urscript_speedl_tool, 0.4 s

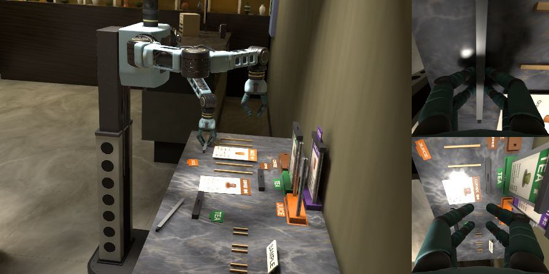R 213 462 1601, 4 100 0, 99 -4 -14, 20, tips 18 -18 131, 19 18 131, -19 18 131, -19 -18 131. L 42 767 2055, 0 100 0, 100 0 -9, 11, tips 19 13 131, 19 -13 131, -19 -14 131, -19 13 131. Base. Camera 782, 2 34 94, 100 -5 0

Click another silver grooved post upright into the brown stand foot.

speedl(in_tool([0.000, 0.000, 0.000, 0.00, 0.00, 0.00]), a=5) # right
rq_move(210) # right
set_thumb([0.000, 0.000, 0.000]) # right
set_index([0.000, 0.000, 0.000]) # right
set_middle([0.000, 0.000, 0.000]) # right
set_ring([0.000, 0.000, 0.000]) # right
speedl(in_tool([0.000, 0.000, 0.000, 0.00, 0.00, 0.00]), a=5) # left
rq_move(157) # left
set_thumb([0.000, 0.040, 0.000]) # left
set_index([0.000, -0.041, 0.001]) # left
set_middle([0.000, -0.040, 0.001]) # left
set_ring([0.000, 0.041, 0.001]) # left
set_base([0.000, 0.000, 0.000])
